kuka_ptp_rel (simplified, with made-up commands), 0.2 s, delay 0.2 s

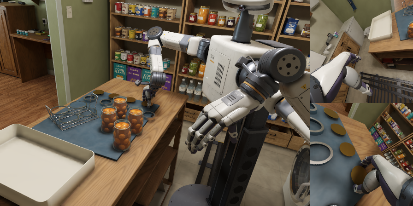R joints 94 56 -131 134 -123 100 -9, 340 -330 32, 0 -2 -100, 7 -100 2, 65, tips 15 7 124, 24 87 125, 6 87 125, -10 40 66, -21 39 59. L joints -24 71 66 133 86 -98 26, 351 417 314, 0 0 -100, -100 0 0, 96, tips 15 12 123, 21 -106 124, 4 -106 125, -13 -107 122, -28 -104 102. Torso joints 721. Base. Camera 612 801 623, -24 -86 -45, -97 23 8

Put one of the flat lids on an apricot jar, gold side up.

R: PTP_REL {A1 0.89, A2 0.40, A3 0.25, A4 0.81, A5 0.43, A6 0.58, A7 -0.63}
R: GRIP(62.2)
